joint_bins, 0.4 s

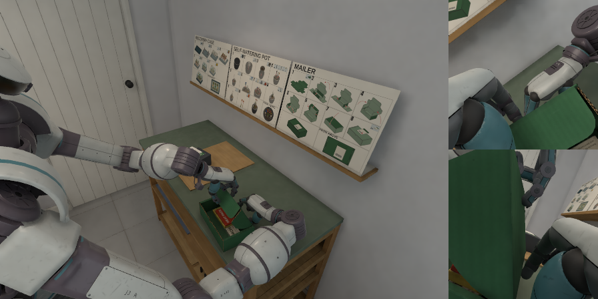R joints 50 20 -18 65 100 -89 -77, 705 -109 45, -16 58 -80, 6 81 58, 24, tips 22 28 153, 22 88 155, 9 55 93. L joints 61 19 -60 118 12 -97 59, 624 -86 168, 11 -1 -99, -99 11 -11, 27, tips 21 -26 153, 22 -91 155, 8 -54 92. Torso joints 517. Base. Camera 220 -685 866, 47 69 -55, 83 -56 -1

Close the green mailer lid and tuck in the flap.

128 128 128 128 128 128 128 50 128 128 128 128 128 128 128 128 128 111 142 100 143 57 157 152 18 128 126 127 128 130 127 129 128 123 127 128 128 128
